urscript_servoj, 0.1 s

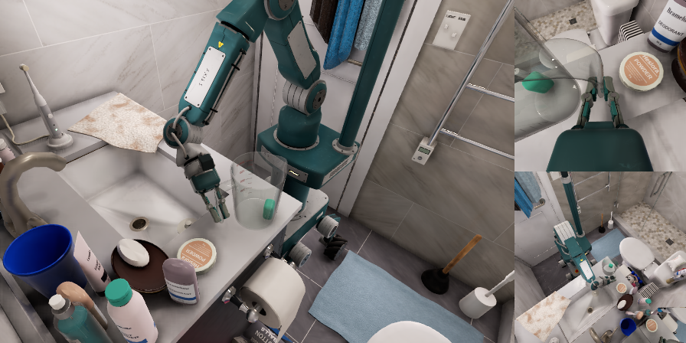R joints 1 28 113 -105 -58 49, 513 160 220, 17 82 -55, 97 -23 -5, 9. Camera 766 471 710, -56 -49 -67, -69 72 6
servoj([0.0091, 0.4939, 1.9745, -1.8302, -1.0077, 0.8636])
rq_move(224)

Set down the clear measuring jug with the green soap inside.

servoj([0.0079, 0.4962, 1.9761, -1.8283, -1.0057, 0.8605])
rq_move(125)
